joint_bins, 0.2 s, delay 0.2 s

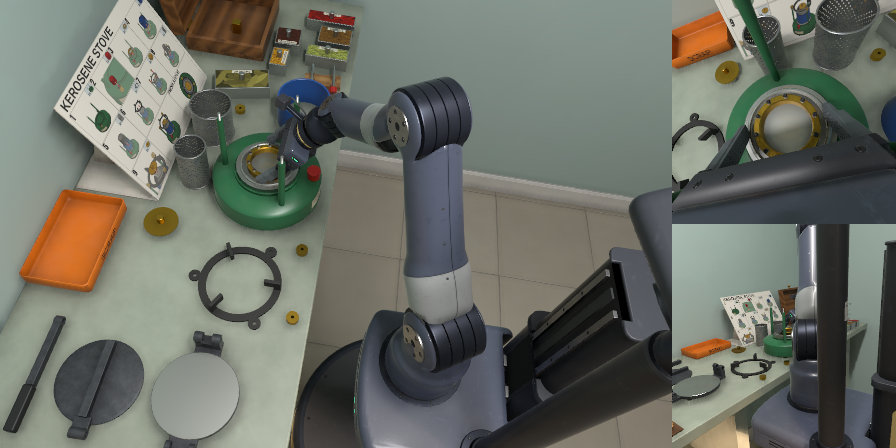R joints 59 39 90 56 42 81, 434 -388 114, 65 -1 -76, -1 -100 0, 106. Torso joints 458. Base. Camera 276 355 1035, -1 -54 -84, -99 -12 9

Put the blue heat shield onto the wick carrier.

126 115 125 111 131 158 232 128 128 128 128
